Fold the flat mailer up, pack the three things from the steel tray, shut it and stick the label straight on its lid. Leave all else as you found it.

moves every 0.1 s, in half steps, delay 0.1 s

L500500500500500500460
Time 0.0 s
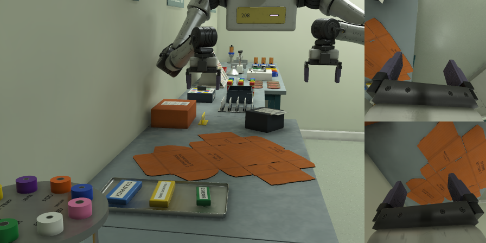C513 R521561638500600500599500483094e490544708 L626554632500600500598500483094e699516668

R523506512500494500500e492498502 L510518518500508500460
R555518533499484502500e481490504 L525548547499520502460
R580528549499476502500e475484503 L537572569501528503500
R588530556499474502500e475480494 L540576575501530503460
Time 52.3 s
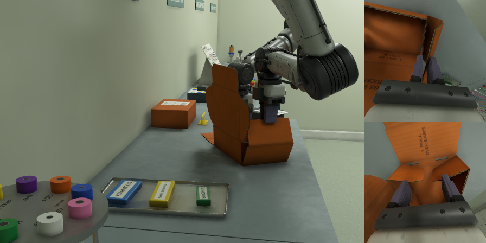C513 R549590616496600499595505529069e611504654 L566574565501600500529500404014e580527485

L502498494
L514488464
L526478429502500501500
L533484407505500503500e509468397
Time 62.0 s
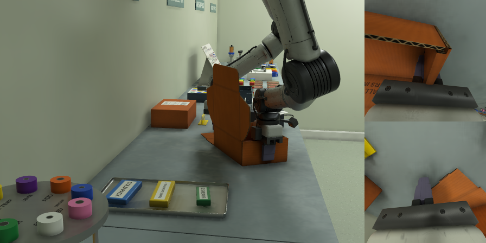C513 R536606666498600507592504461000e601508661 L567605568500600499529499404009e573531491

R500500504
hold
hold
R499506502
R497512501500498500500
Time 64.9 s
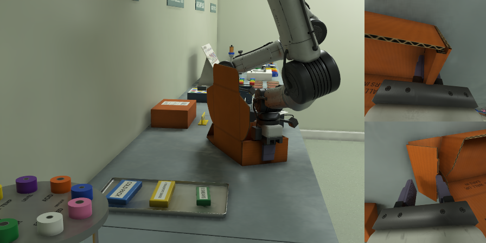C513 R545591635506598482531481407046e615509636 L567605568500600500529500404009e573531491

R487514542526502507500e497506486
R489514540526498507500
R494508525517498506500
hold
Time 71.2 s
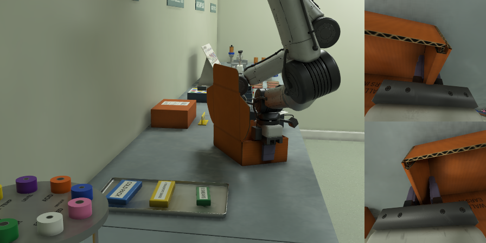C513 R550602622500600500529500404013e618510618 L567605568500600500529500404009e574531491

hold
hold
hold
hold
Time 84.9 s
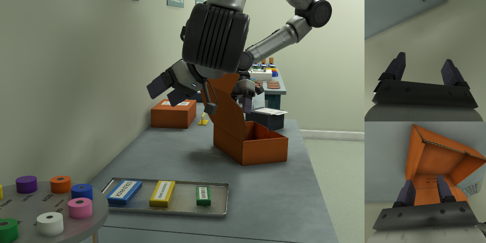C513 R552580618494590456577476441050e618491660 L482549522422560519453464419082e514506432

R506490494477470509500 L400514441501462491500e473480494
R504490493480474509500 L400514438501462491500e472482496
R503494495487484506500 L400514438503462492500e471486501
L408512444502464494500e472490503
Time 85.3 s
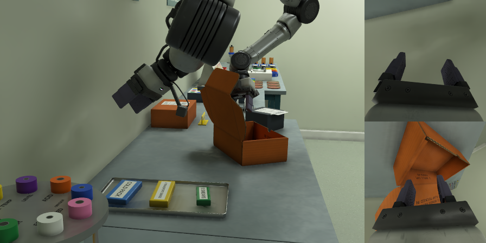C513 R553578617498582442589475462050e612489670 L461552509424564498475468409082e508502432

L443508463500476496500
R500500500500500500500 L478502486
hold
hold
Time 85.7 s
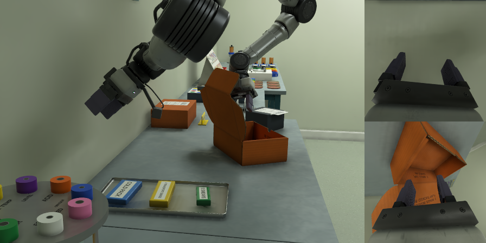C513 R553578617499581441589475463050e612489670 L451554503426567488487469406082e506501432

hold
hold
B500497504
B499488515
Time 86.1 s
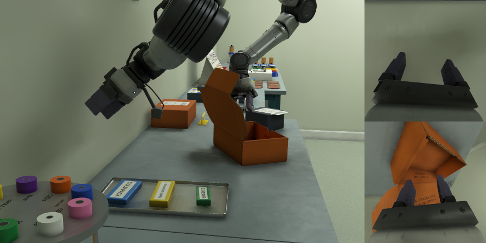C513 R553578617499581441589475463050e611489671 L451553502426566488487469406082e506501432

B498474531
B496460547
B494450560
B491443568
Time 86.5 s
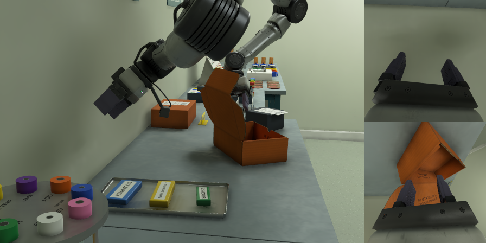C513 R549578628505581441593475472050e600489691 L459553504428566481496469405082e524501441

B487441572
B484443570
B483448565
B484456556
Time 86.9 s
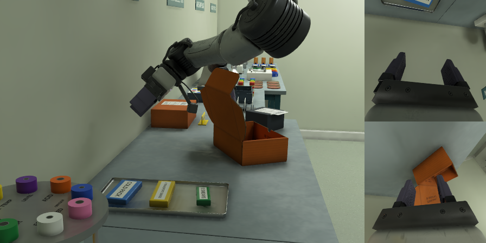C513 R541578652518581444596474494050e579489721 L481554511434567465518469407082e555501461

L498500499 B486467544
B490480528
hold
hold
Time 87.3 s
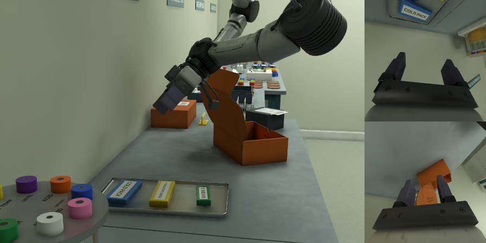C513 R537578661523581446597474503050e569489733 L490554515437566459526469409082e569502472

hold
hold
hold
hold
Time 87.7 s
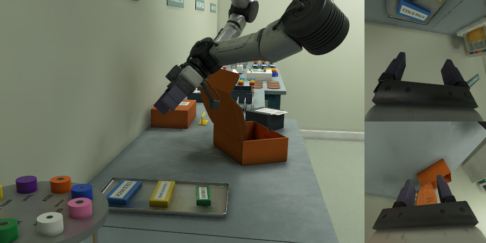C513 R537578660523581446597475502050e569489732 L490554514437566459526469409082e568501471

hold
hold
L491508499509488496500
L482518495519474493500
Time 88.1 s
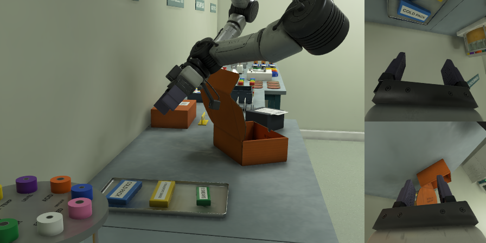C513 R537578660523581446597475502050e569489732 L490554514438567459527469409082e568502472

L476522497523468491500
L479522496523468491500
L479520496523470491500
L479520496523470491500
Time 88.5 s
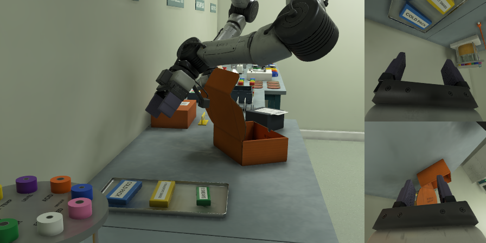C513 R537578660523581446597475502050e569489732 L485558513452577458545481413082e564506476

L478520498523470491500
L481522497523468491500
L478522498523468491500e476510515
L478520498523470491500
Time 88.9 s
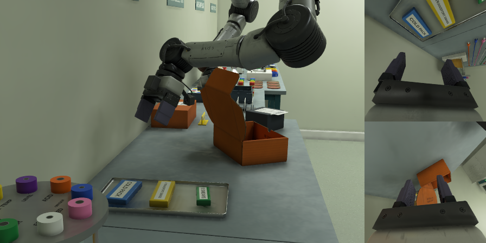C513 R537578660523581446597475502050e569489732 L481563512466586463563491423082e559509480

L478518498523470491500
L479520499524470489500
L479522499524470489500
L477520499523470491500
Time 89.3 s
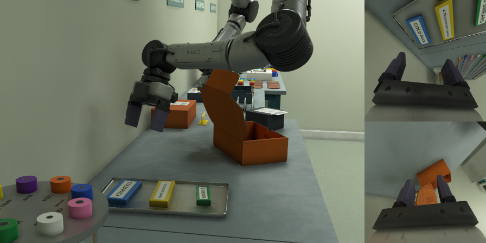C513 R537578660523581446597475502050e569489732 L476567512480594472578498438082e554512484

L479520499521468492500
L479520499523468491500
L478520500523470491500
L477518499523470491500
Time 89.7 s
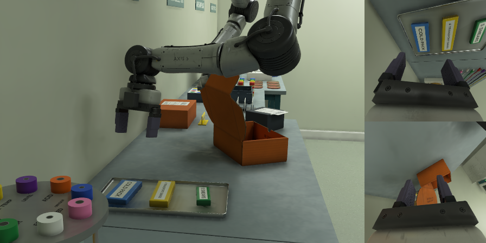C513 R537578660523581446597475502050e569489732 L472571512492598485590501457082e550515489

L477518499523470491500
L478516500520472491500
L486510500513482494500
L494504501506492499500
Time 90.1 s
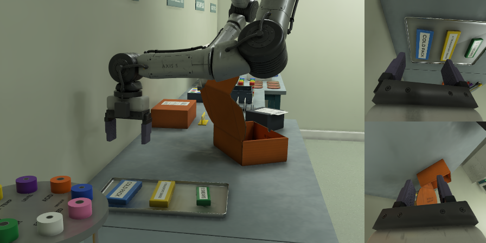C513 R537578660523581446597475502050e569489732 L467575512500600499597500477082e545516493

hold
hold
hold
hold
L499500497
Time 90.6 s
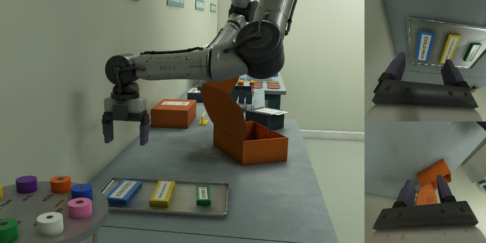C513 R537578660523581446597475502050e569489732 L467575512500600500598500478082e546516493

L499498497
hold
hold
hold
L497544486
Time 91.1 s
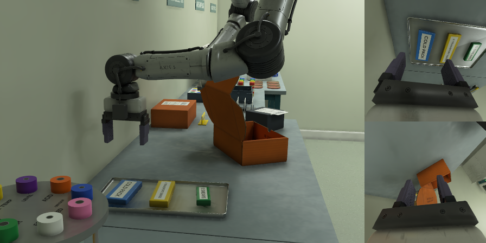C513 R537578660523581446597475502050e569489732 L467575512500600500598500478082e546516493

L493588474e484508518
L495606471
L494594472
L496580481
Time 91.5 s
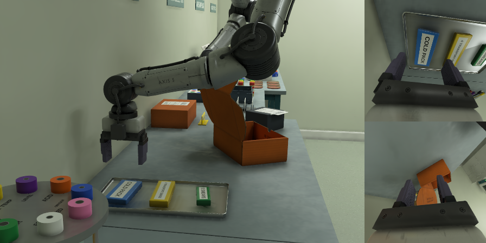C513 R537578660523581446597475502050e569489732 L466591507500600500598500478082e541518498

L496566488
L499552494
L499540497
L500522500
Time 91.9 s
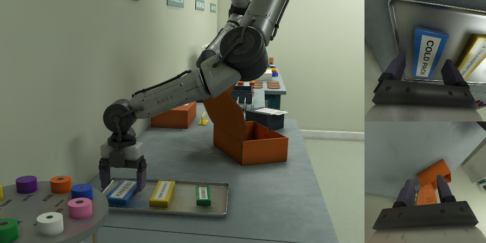C513 R537578660523581446597475502050e569489732 L465605504500600500598500478082e537520504

hold
hold
L501500498498500499496
hold
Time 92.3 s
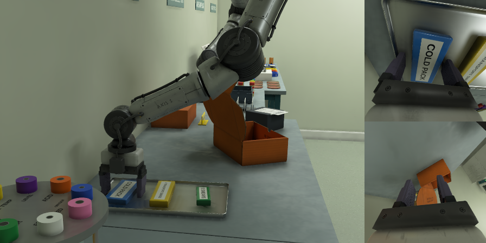C513 R537578660523581446597475502050e569489732 L465606504500600500598500478082e536520505

hold
hold
hold
L499500502502502501496
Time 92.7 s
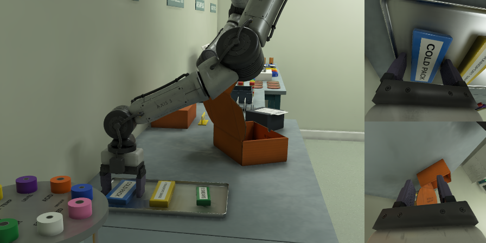C513 R537578660523581446597475502050e569489732 L465606504500600499598500478078e536520505

hold
L500500500500500500496
hold
L500500500500500500496
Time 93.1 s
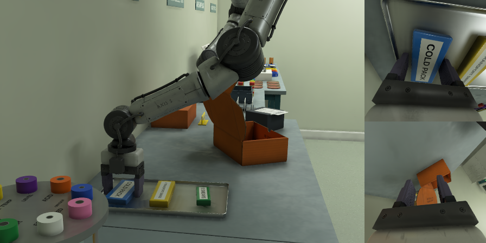C513 R537578660523581446597475502050e569489732 L465606504500600500597500478070e536520505

L500500500500500500500
L500500500500500500496
hold
L500500500500500500496
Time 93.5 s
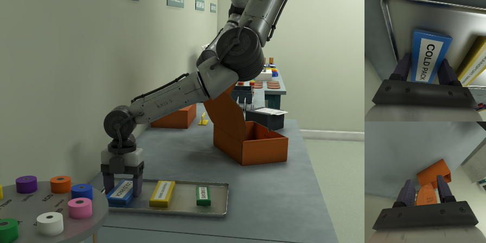C513 R537578660523581446597475502050e569489732 L465606504500600500597500478062e536520505

hold
L500500500500500500496
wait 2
L500496500
L500478500
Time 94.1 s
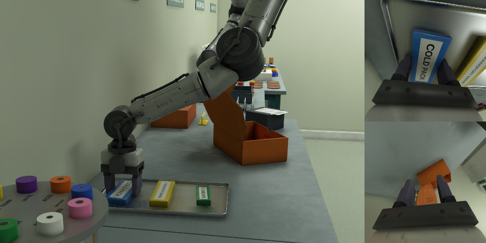C513 R537578660523581446597475502050e569489732 L465606504500600500597500478058e536520505

L500460500
L501468498
L500486500
L500498500
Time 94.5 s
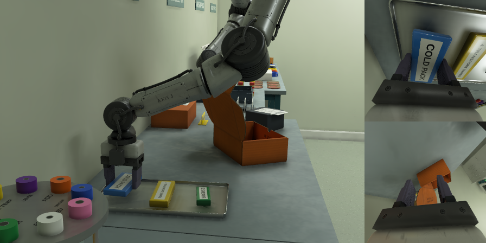C513 R537578660523581446597475502050e569489732 L465601504500600500597500478058e539519502

hold
hold
hold
L540486511504496500500
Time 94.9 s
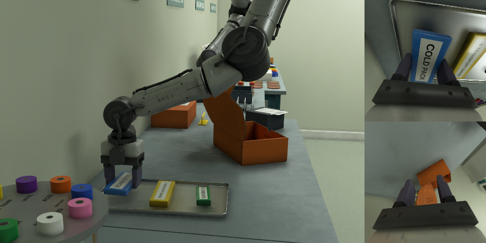C513 R537578660523581446597475502050e569489732 L465601504500600500597500478058e539519502

L581472521509494501500e593506455
L610470525511494502500e612502448
L604468526512494500500e607496455
L599466530512492500500e603492461
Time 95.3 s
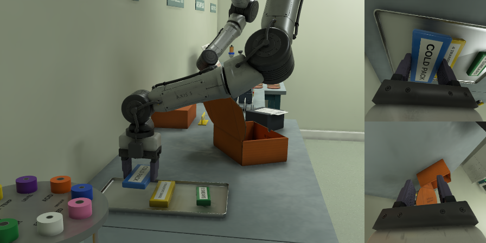C513 R538578660523581446597474502050e569489732 L481595508499600505598502481058e560520492

L602466530512492500500e601484465
L606468527512492500500
L603466525511492502500
L601466527511494502500
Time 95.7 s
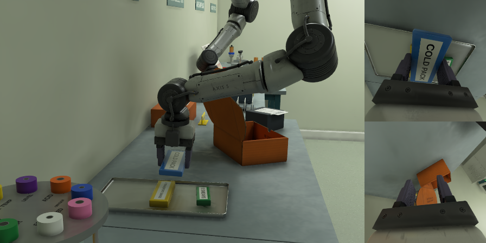C513 R537578660523581446597474502050e569489732 L502588514497599513599504487058e581516485

L601468527512494500500
L601468527512494500500
L601466527511492502500
L601466527511492502500e575438472
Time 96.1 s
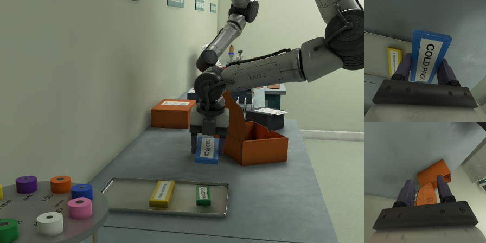C513 R537578660523581446597475502050e569489732 L523581520495598520599506492058e599506480

L601468527512494500500
L600468526512494500500
L600466526511494502500
L601466527511494502500
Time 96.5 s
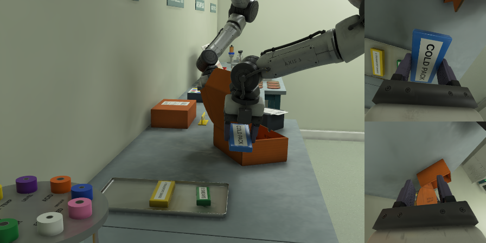C513 R537578660523581446597475502050e569489732 L545574525493596528600508498058e613491475

L600466526511492502500
L599468528512492500500
L595470530512494500500
L578478538509494501500
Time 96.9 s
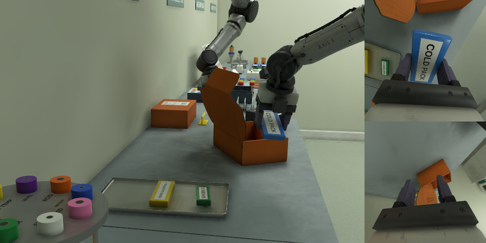C513 R537578660523581446597474502050e569489732 L566567531490593534600509504058e621475471

L557488548504492500500
L528504563497490498500e550538556
L502518575490490494500
L481530585484490492500
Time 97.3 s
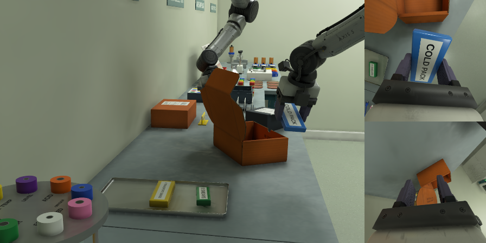C513 R537578660523581446597475502050e569489732 L575567544489594533599508511058e631481481

L468534591482490491500
L463536595483488494500
L461536594483490494500e500602638
L463534595484490492500e486592633
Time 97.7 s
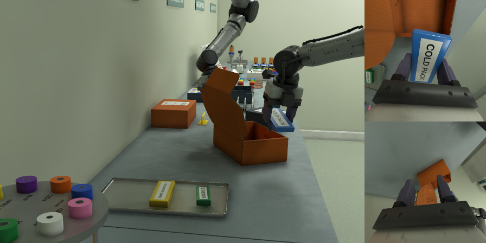C513 R537578660523581446597475502050e569489732 L569574561492597522598505517058e636504510

L461534594484490492500e477578632
L464534593484488492500e471564631
L466536594483488494500e464554627
L464536593483490494500e457546620
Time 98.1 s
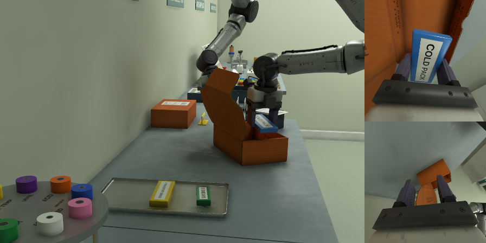C513 R537578660523581446597475502050e569489732 L561582583497600508597501525058e630518537

L466532587484490492500e454534609
L479518555
L494506520
hold
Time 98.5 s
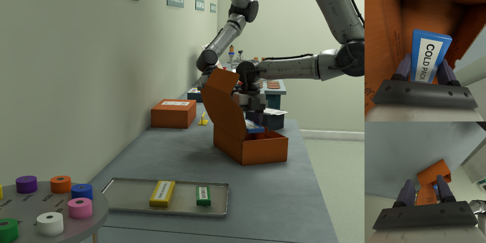C513 R537577660522581446597475502050e569489732 L556587596500600500595500530058e623523552

hold
L500534500
L500570500
L501586498e475516498
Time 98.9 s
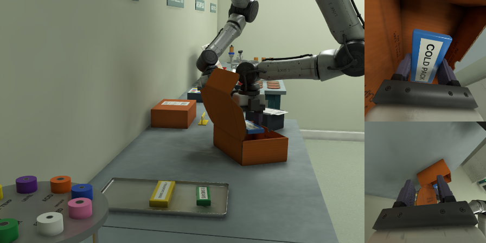C513 R537578660523581446597475502050e569489732 L556594595500600500596500529058e622524552

L500578500e475516498
L500554500499500502500e481512500
L502526501
L502510501
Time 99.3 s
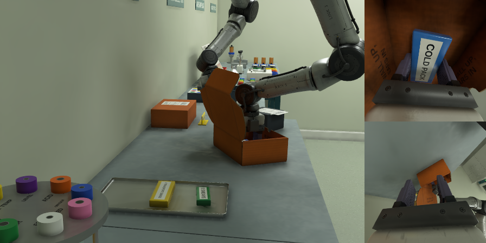C513 R537578660523581446597475502050e569489732 L556605595500600500595500530058e618526552

L501510498500500500517
hold
hold
hold
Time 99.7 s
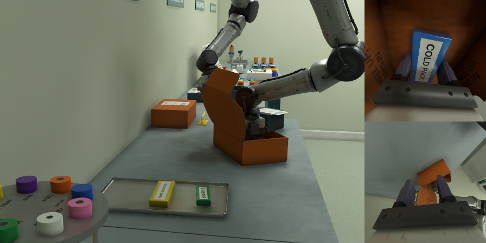C513 R537578660523581446597475502050e569489732 L556607595500600500595500530058e617527552

hold
hold
L500494500
L500462500
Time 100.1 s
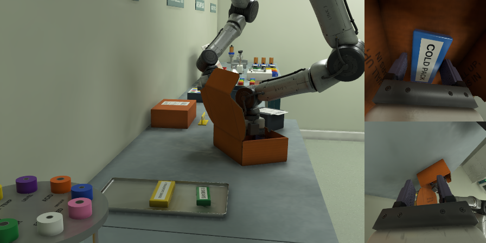C513 R537578660523581446597475502050e569489732 L556607595499600500595501530075e617527552

L501426498
L505412492e533482490
L509416482500500500496e532482480
L516430463502500501500e536478462
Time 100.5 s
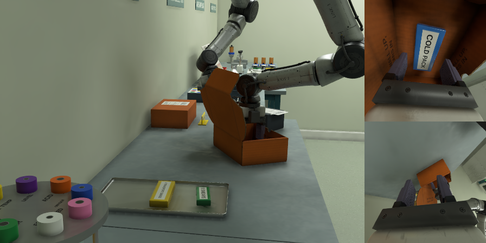C513 R537578660523581446597475502050e569489733 L557593594499600500595501530075e624523550

L527442443505502503500e542470441
L538456422505504503500e547462419
L545464408507504504500e548452403
L545468403507502504500e546444391
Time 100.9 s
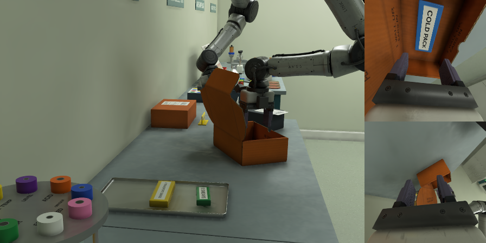C513 R537578660523581446597475502050e569489732 L563581581497600503596502528071e633516535

L546468401507502504500e540434386
L545468400506502506500e532424383
L546470401506504506500e524412380
L547470400507504504500e514402378
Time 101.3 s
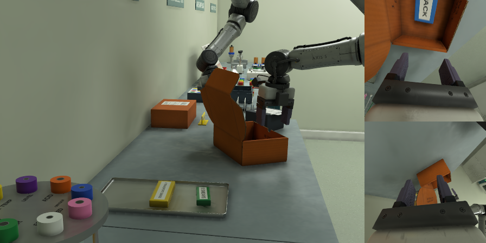C513 R537578660523581446597475502050e569489733 L572574561493599508596504527071e640500510

L545470400507502504500e500394381
L541472403506502506500e486388384
L532474409506504506500
L510482421505504503500
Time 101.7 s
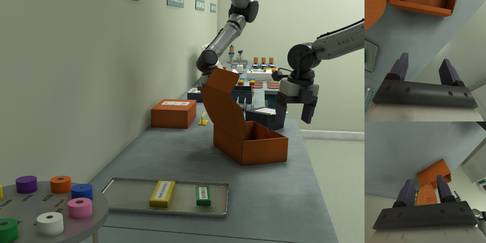C513 R537578660523581446597475502050e569489732 L581568540490599513597507525071e638477486

L482490432502506501500
L447502449498508499500
L419512463494510498500
L401518472494512498500
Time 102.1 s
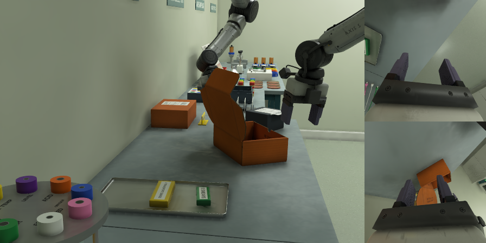C513 R537578660523581446597475502050e569489732 L575567527490598514598507520071e628475476

L394520477495512497500e448578503
L390522475495512497500e444582507
L389522477494510498500e439582513
L391520478494510498500
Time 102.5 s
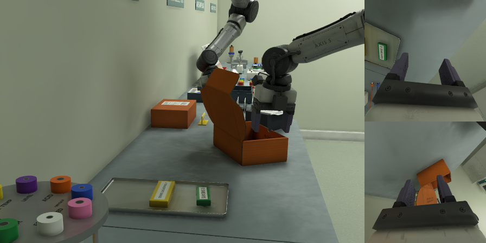C513 R537578660522581446597475502050e569489732 L553571522493599511599506511071e617492478

L391520478495512497500
L389520477493512496500
L389520477492512497500
L392520476494510498500
